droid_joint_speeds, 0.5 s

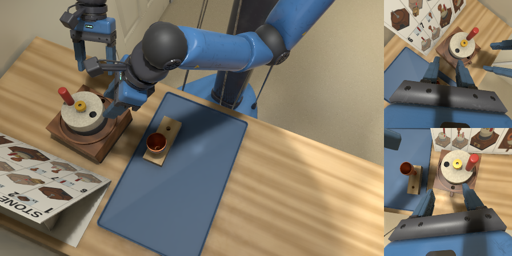R joints 5 -7 129 17 -93 152, 466 -187 207, 48 25 -84, 46 -89 0, 65. L joints -25 17 108 14 -93 159, 541 -60 256, 36 -44 -82, -78 -63 0, 40. Torso joints 792. Base. Camera 703 234 805, -36 -19 -91, -56 82 5

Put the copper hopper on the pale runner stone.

[-0.57, 0.18, -0.55, 0.08, 0.36, -0.18, 0.22, 0.54, -0.22, 0.58, 0.15, -0.34, -0.05, 0.58, 0.000, 0.000, 0.000, 0.000]
